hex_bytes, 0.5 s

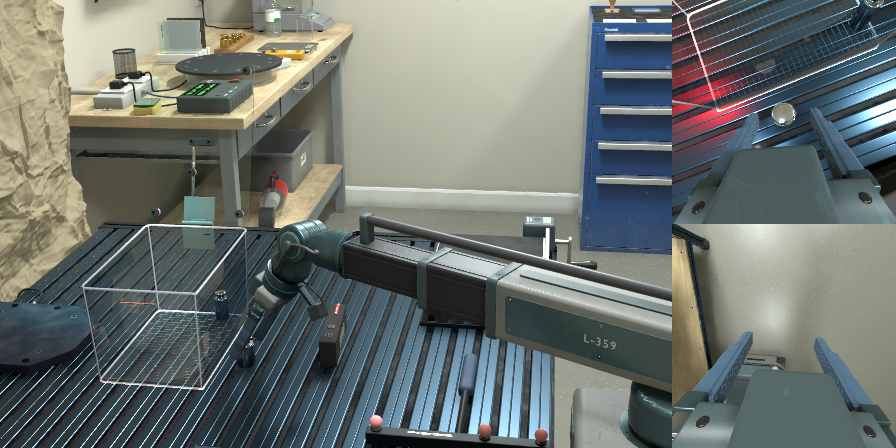R 891 809 1714, 0 100 0, 98 0 -21, 80. L -177 777 1517, -44 86 24, 48 0 88, 66. Camera 821, -1 35 94, 100 4 0

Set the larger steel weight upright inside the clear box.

8008008008008008000008097F48E47F16137FCACC
